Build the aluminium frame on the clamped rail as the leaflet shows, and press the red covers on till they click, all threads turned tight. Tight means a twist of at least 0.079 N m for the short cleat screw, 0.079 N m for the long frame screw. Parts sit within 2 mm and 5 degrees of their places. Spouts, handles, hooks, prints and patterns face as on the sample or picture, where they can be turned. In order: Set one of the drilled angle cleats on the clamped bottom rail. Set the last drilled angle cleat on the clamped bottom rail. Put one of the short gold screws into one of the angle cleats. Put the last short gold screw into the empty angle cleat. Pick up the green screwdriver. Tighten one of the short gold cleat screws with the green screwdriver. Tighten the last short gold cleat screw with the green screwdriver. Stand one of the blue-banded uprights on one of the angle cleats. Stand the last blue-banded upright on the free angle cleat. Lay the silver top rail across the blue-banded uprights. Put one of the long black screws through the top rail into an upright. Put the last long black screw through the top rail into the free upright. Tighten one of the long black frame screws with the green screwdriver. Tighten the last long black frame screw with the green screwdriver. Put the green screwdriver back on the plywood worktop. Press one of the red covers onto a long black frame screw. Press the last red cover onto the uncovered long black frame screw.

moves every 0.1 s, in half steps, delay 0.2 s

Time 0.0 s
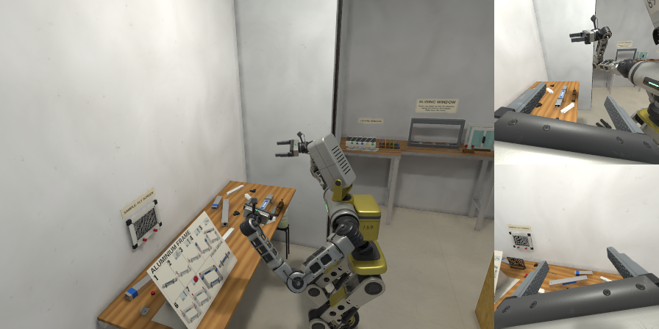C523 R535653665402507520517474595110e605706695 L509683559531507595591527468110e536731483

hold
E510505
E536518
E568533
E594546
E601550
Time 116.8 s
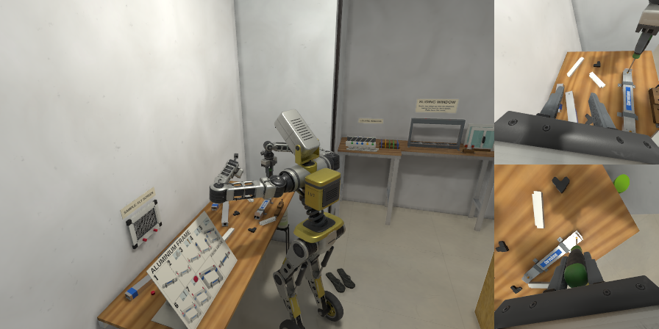C523 R527721716500600500560500580028e597678724 L468695675496562579588539473048e457665561

R500500500500394500500
R500498500500392500500
R500498500500392500500
R500500500500394500500
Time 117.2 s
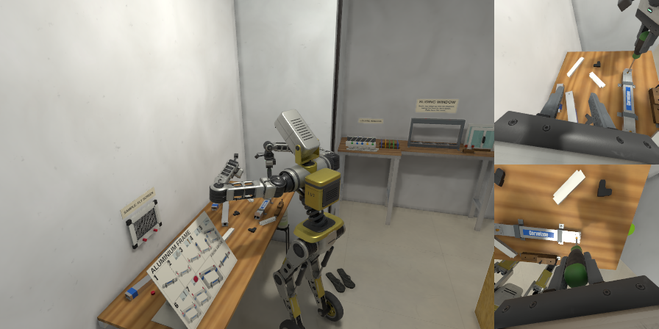C523 R527721716500600500484500599028e597677725 L468695675496562579588539473048e457665561

R500500500500394500500
R500500500500392500500
R500500500500392500500
R500500500500394500500
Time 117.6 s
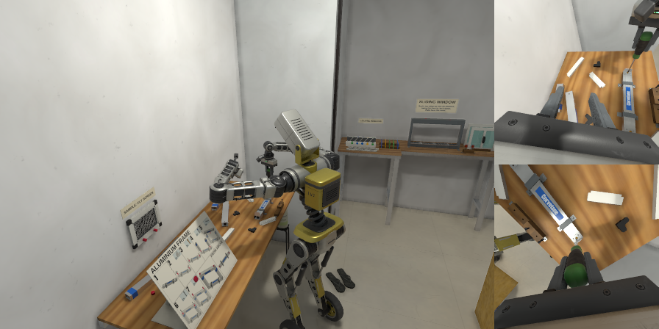C523 R527721716500600500413500549028e597677725 L468695675496562579588539473048e457665561

R500500500500394500500
R500500500500392500500
R500500500501400498500
R500506500501438498500
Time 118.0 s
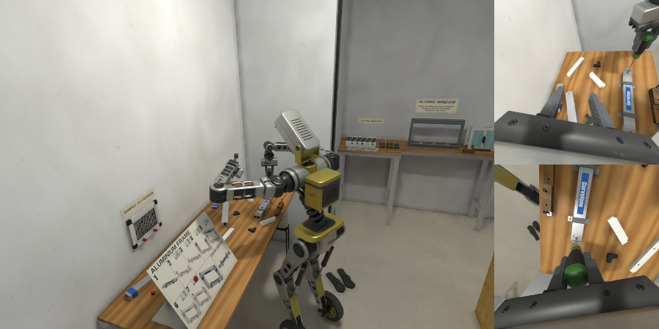C523 R527721716500600500404500471028e598676725 L468695675496562579588539473048e457665561

R498510499500486500500
R500508500500542500500
R500506500500584500500
R500504500500604500500
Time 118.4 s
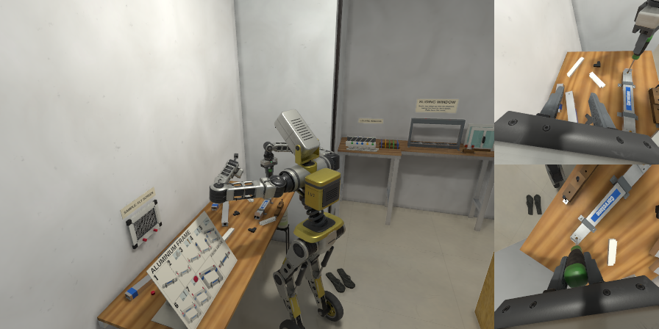C523 R527722716500600500413500451028e597677725 L468695675496562579588539473048e457665561

R500504500500608500500
R500504500500610500500
R500504500500610500500
R500504500500610500500
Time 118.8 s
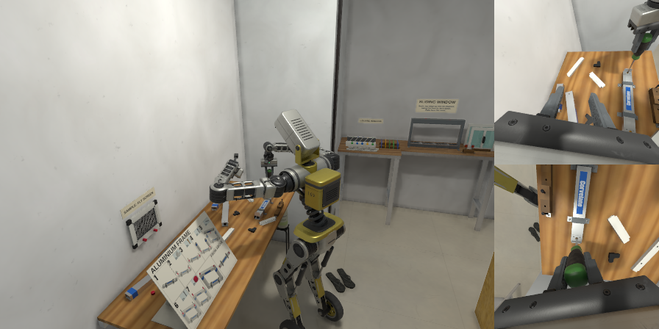C523 R526722716500600500406500534028e597677724 L468695675496562579588539473048e457665561

R502504501500610500500
R502504501500610500500
R502504501500610500500
R500504500500608500500e504498501
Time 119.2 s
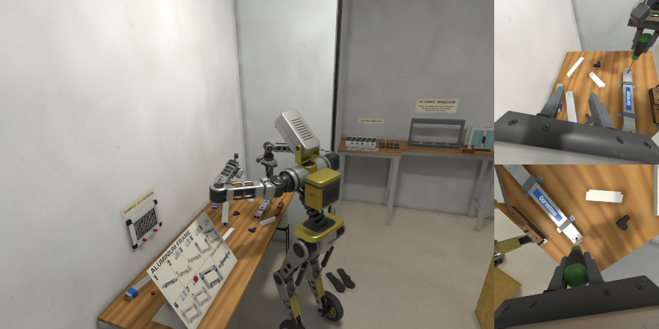C523 R526722716500600500451500587028e597678724 L468695675496562579588539473048e457665561

R500504500500608500500
R500504500500610500500
R500504500500610500500
R500504500500610500500
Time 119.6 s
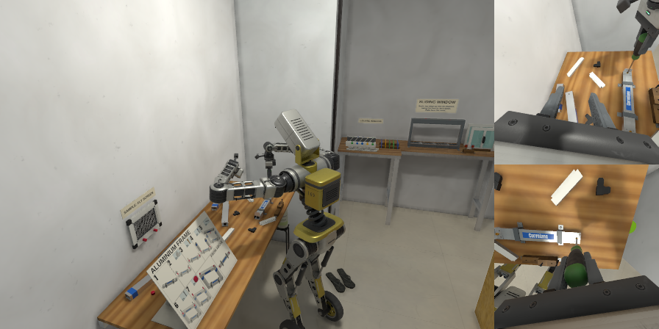C523 R526722716500600500539500592028e597678724 L468695675496562579588539474048e457665561

R501504498500610500500
R501504498500610500500
R500504500500608500500
R500504500500608500500
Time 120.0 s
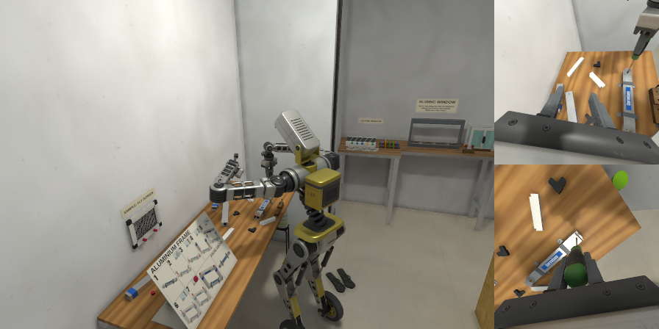C523 R527722716500600500589500545028e597679724 L468695675496562579588539473048e457665561

R500504500500610500500
R500504500500610500500
R500504500500610500500
R500504500500610500500
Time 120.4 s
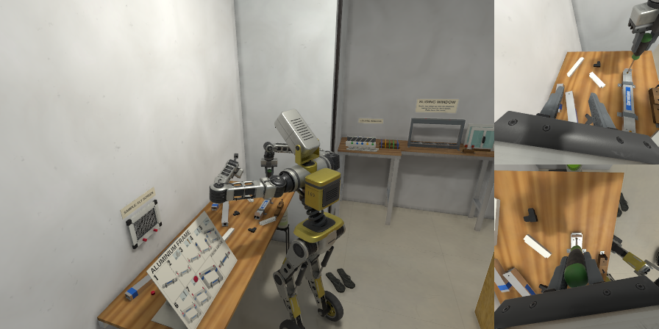C523 R527722716500600500590500457028e597680724 L468695675496562579588539474048e457665561

R500504500500602500500
R500504500500564500500
R500504500500524500500
hold
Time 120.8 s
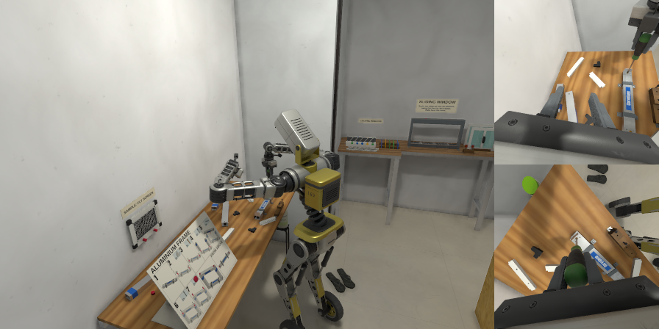C523 R527722716500600500546500411028e597681724 L468695675496562579588539474048e457665561

hold
R500496500500496500500
R500490500500486500500
R500488500500450500500
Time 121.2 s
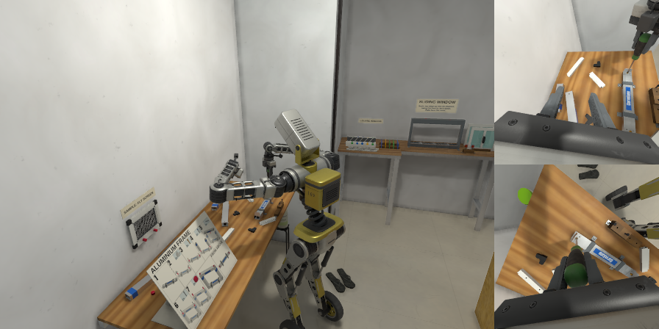C523 R527722716500600500543500410028e597681724 L468695675496562579588539473048e457665561

R500494500500414500500
R500500500500396500500
R500500500500392500500
R500500500500392500500
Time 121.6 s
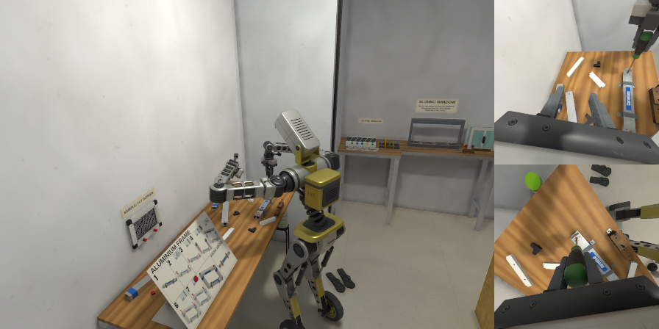C523 R527721716500600500578500438028e597680724 L468695675496562579588539473048e457665561

R500500500500392500500
R500500500500392500500
R500500500500392500500
R500498500500392500500
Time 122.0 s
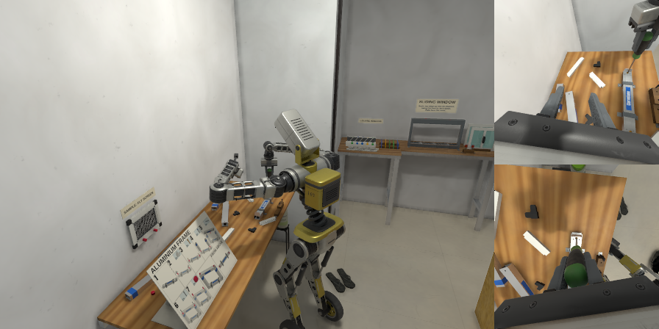C523 R527721716500600500597500524028e597679724 L468695675496562579588539473048e457665561

R500498500500392500500
R500500500500392500500
R500500500500392500500
R500500500500392500500
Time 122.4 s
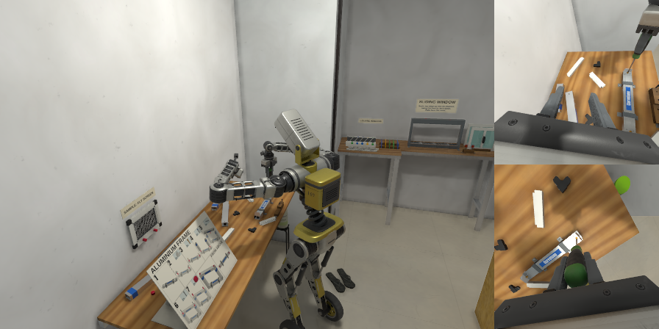C523 R527721716500600500558500581028e597678724 L468695675496562579588539473048e457665561

R500500500500392500500
R500500500500392500500
R500500500500400500500
R500506500500436500500
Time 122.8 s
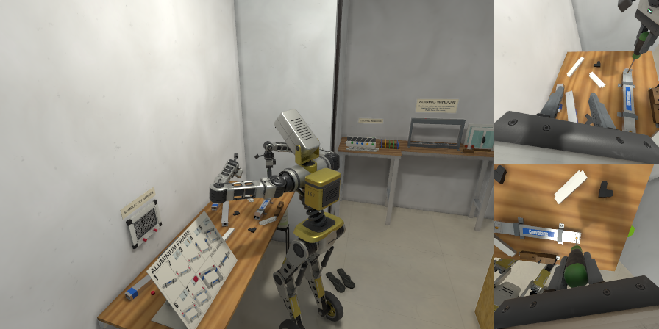C523 R527721716500600500481500598028e597678724 L468695675496562579588539473048e457665561

R500512500500482500500
R500510500500536500500
R500506500500574500500
R500504500500590500500
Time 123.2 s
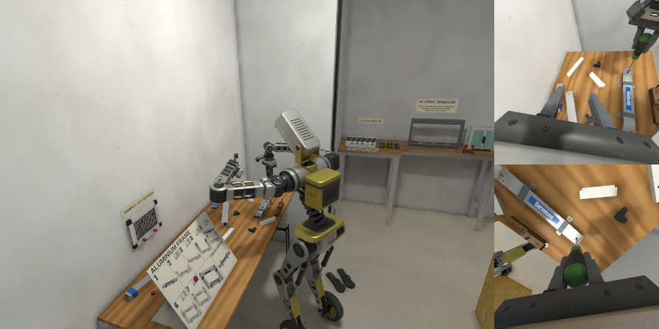C523 R527722716500600500456500590028e597678724 L468695675496562579588539474048e457665561

R500504500500594500500
R500504500500596500500
R500504500500590500500
R500504500500556500500
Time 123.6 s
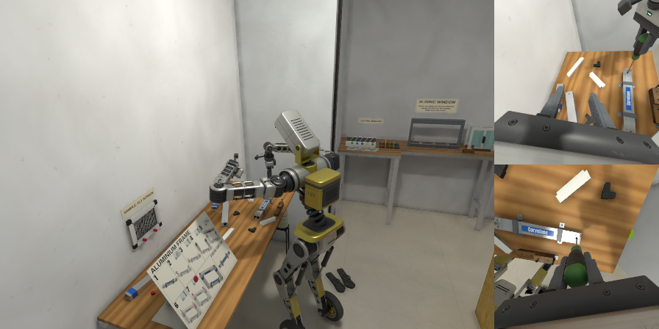C523 R527722716500600500522500597028e597679724 L468695675496562579588539473048e457665561

hold
R500504500500504500500
hold
R500504500500508500500
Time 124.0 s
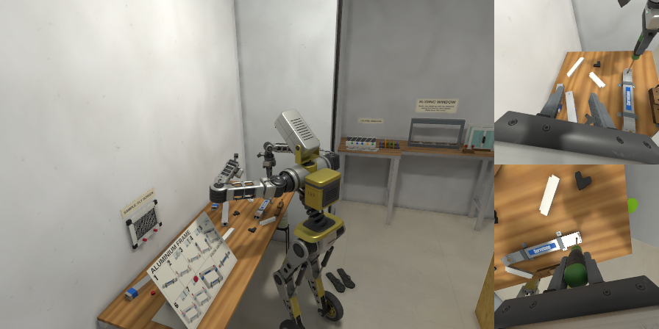C523 R527722716500600500545500589028e597679724 L468695675496562579588539474048e457665561

R500504500500546500500
R500504500500588500500
R500504500500608500500
R500504500500604500500
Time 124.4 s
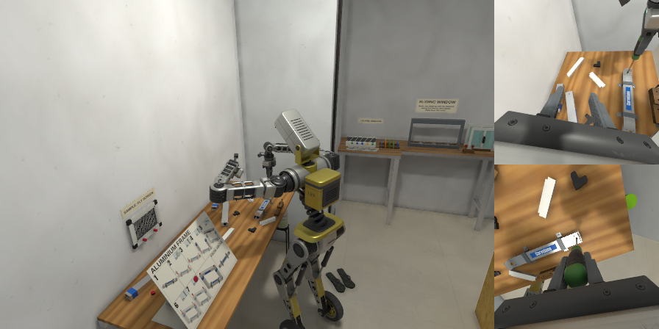C523 R527722716500600500572500570028e597680724 L468695675496562579588539474048e457665561

R500504500500566500500
hold
hold
hold
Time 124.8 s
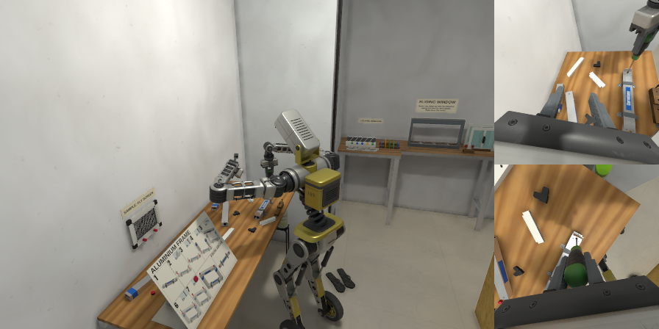C523 R527722716500600500596500529028e597680724 L468695675496562579588539474048e457665561

R500504500500492500500
R500504500500484500500
R500502500500486500500
R500500500
